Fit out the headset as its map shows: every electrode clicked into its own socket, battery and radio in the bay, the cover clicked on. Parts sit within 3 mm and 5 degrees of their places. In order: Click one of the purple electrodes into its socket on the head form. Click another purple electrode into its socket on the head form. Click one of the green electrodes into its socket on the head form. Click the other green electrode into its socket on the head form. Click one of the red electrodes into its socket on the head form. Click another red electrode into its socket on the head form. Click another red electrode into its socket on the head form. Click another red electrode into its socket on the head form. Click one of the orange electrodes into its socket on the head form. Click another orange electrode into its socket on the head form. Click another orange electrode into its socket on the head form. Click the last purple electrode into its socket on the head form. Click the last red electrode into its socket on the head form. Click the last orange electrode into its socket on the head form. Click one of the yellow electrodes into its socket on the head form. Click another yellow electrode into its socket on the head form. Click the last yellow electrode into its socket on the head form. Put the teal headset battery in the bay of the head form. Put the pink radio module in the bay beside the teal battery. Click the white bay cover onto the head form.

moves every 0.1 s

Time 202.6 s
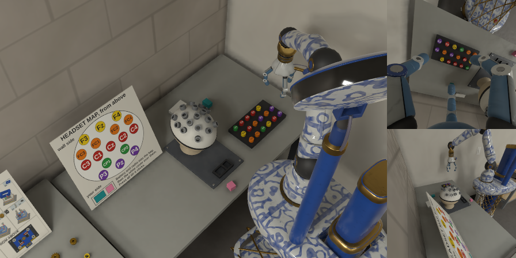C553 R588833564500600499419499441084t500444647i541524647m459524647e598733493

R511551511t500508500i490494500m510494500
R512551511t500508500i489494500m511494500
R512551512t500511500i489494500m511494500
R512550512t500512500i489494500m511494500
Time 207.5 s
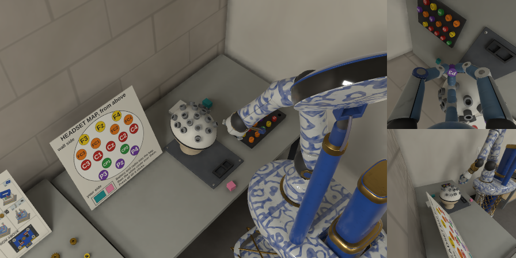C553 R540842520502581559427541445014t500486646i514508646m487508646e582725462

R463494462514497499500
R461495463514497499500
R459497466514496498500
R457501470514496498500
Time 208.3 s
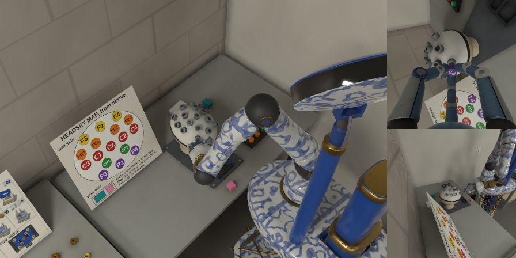C553 R506842499498551586434564460014t500486646i514508646m487508646e548739453

R493507508
R499503507501499501500
hold
hold
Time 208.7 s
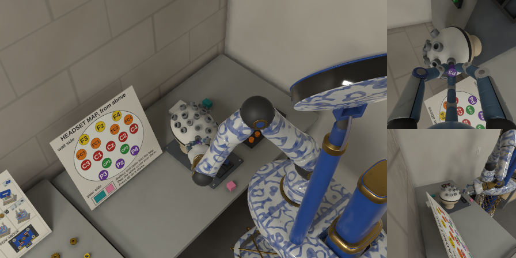C553 R505843501497549587434565461014t500486646i514508646m487508646e545741453

hold
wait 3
R500500501
R498500502
R498500503
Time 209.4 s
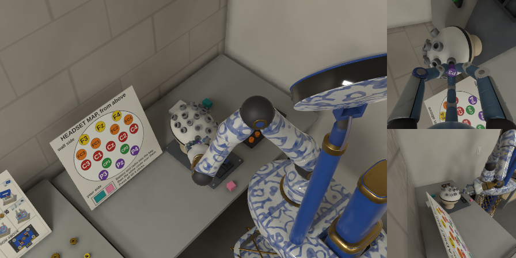C553 R504843502497549587434565461014t500486646i514508646m487508646e545741453

R499501504
R500502505
R500503504
R500502504
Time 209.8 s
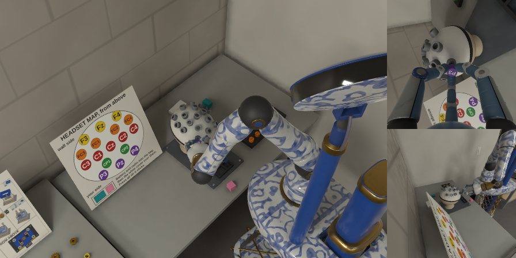C553 R504844504497549587434565461014t500486646i514508646m487508646e544742454

R500502504
R500502505t500520489i474484480
R500502505
R500503505
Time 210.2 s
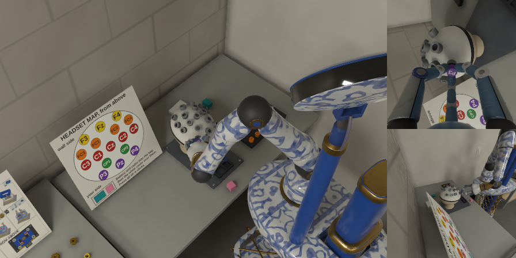C553 R504845506497549587434565461014t500486646i514508646m487508646e543742455

R500503504
R500502504
R500502505
R500503506
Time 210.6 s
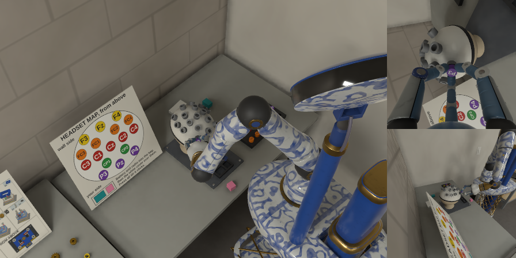C553 R504846507496549587434564461014t500486646i513508646m487507645e543743455

R500504507
R500505509
R500506510t500522487i474484480m526486481
R500500501t500524486i473485481m527485481
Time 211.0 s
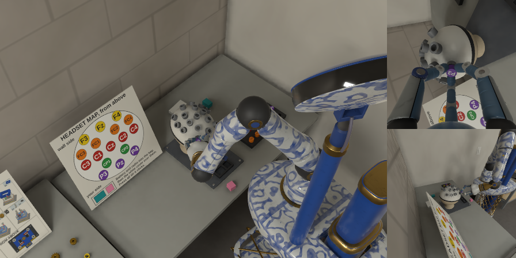C553 R504846507496549587434565461014t500486646i513507645m487507645e542743455

Ri473485480m527485480
hold
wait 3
R501501501t500524486i472483479m528484479
R501500500
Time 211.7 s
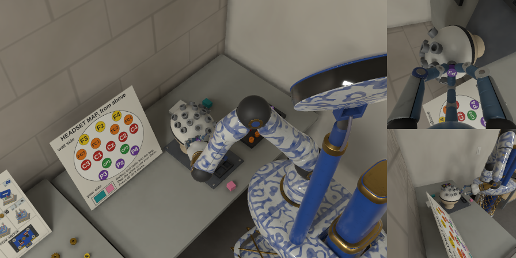C553 R504846507497549587434565461014t500486646i513508645m487508645e543743455

hold
hold
Rt500513494i484491491m515491491
R501500500500501501500t500499500i499500500m501500500
Ri501500500m499500500
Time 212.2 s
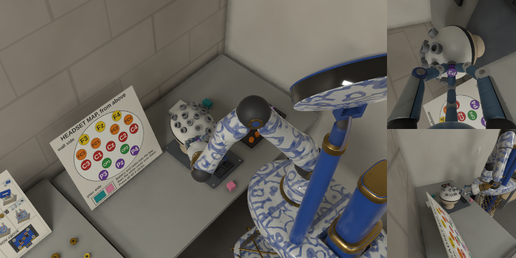C553 R504846507497549587434564461016t500485646i514509646m486508646e543743455

R501500499500501501500t500499500i501500500m499500500
R501497494t500499499i501501499m499500499
R502492489499500501500t500498499i502501499m499501499
R508487487496502501500t500497500i503501500m499501499
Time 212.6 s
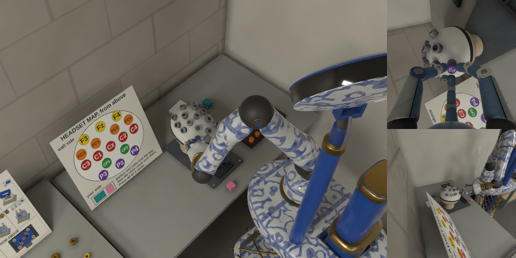C553 R505844504497550587433563461020t500483646i515509645m484509646e544742454

R517484489492504502500t500496500i502501500
R530484500489506503500i501501501m499501501
R541486512487507503500i501501501m499501501
R545492521486507503500t500499501
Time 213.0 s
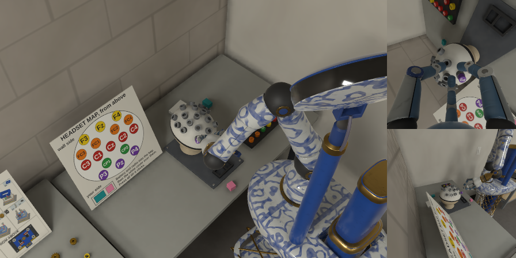C553 R519838505501564577426552457026t500479646i518511646m482511646e561731457

R544497527486507503500i501500500m499500500
R543501531487507503500
R541505533487507503500
R539509534488507503500
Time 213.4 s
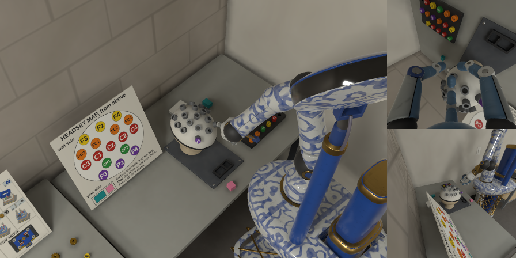C553 R538840518504578562420540456027t500479647i519511646m481510646e579726461

R537511536488507503500
R535514537488506502500
R533515538489506503500
R532517539490506503500
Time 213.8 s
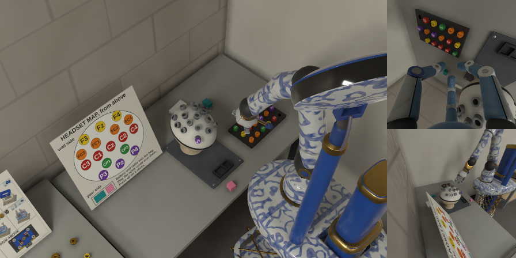C553 R554847534506588547414528458027t500479647i519511646m481511646e582726467

R531518540490505502500
R530520541490505502500
R529521541490506503500
R529522540490505503500
